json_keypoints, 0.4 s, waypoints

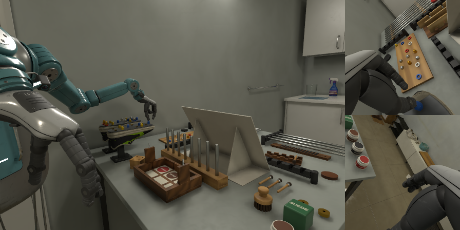R 409 -5 274, 0 0 -100, 100 0 0, 96, tips 15 -12 123, 21 106 124, 4 106 125. L 112 802 197, 0 1 -100, -36 -93 -1, 9, tips 15 -29 125, 15 -64 126, 6 -44 74. Base. Camera 660 -182 416, -38 91 -18, 92 38 -4
{"right": {"points": [409.2, -5.3, 394.2, 351.2, -5.2, 274.2, 467.2, -5.2, 274.1], "thumb": [15.0, -12.0, 123.1], "index": [21.2, 105.6, 124.3], "middle": [4.0, 106.3, 125.3]}, "left": {"points": [111.1, 801.0, 316.9, 106.3, 788.1, 196.9, 116.8, 815.3, 197.0], "thumb": [15.1, -29.5, 124.7], "index": [15.1, -63.7, 125.8], "middle": [6.4, -43.6, 74.0]}, "base": [0.0, 0.0, 0.000]}

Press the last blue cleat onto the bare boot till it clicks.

{"right": {"points": [409.3, -4.6, 394.0, 351.2, -4.6, 274.0, 467.2, -4.6, 274.0]}, "left": {"points": [107.1, 802.9, 297.7, 101.9, 789.7, 177.7, 112.4, 816.6, 177.8], "thumb": [15.1, -29.7, 124.7], "index": [15.4, -63.3, 125.7], "middle": [6.3, -43.8, 73.7]}}
